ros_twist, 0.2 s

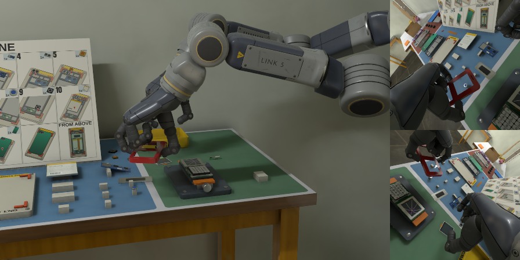R 643 -183 86, 0 -1 -100, 91 42 0, 30, tips 16 16 108, 16 79 108, 6 43 74, -10 40 66, -22 39 60. L 690 -2 79, -1 0 -100, -97 23 1, 28, tips 16 -17 110, 16 -76 109, 6 -45 63, -10 -43 55, -22 -42 50. Camera 704 916 375, -10 -96 -26, -99 11 -1

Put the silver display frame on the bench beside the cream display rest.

right_twist: {linear: {x: -0.082, y: 0.148, z: -0.043}, angular: {x: 0.01, y: -0.01, z: -0.65}}
right_gripper: {position: 0.030}
right_thumb: {thumb_x: 0.000, thumb_y: 0.000, thumb_z: 0.000}
right_index: {index_x: 0.000, index_y: 0.000, index_z: 0.000}
right_middle: {middle_x: 0.000, middle_y: 0.000, middle_z: 0.000}
right_ring: {ring_x: 0.000, ring_y: 0.000, ring_z: 0.000}
right_little: {little_x: 0.000, little_y: 0.000, little_z: 0.000}
left_twist: {linear: {x: 0.109, y: 0.080, z: 0.009}, angular: {x: 0.00, y: -0.02, z: -0.47}}
left_gripper: {position: 0.013}
left_thumb: {thumb_x: -0.002, thumb_y: 0.006, thumb_z: 0.001}
left_index: {index_x: -0.003, index_y: -0.005, index_z: 0.003}
left_middle: {middle_x: 0.000, middle_y: 0.000, middle_z: 0.000}
left_ring: {ring_x: 0.000, ring_y: 0.000, ring_z: 0.000}
left_little: {little_x: 0.000, little_y: 0.000, little_z: 0.000}
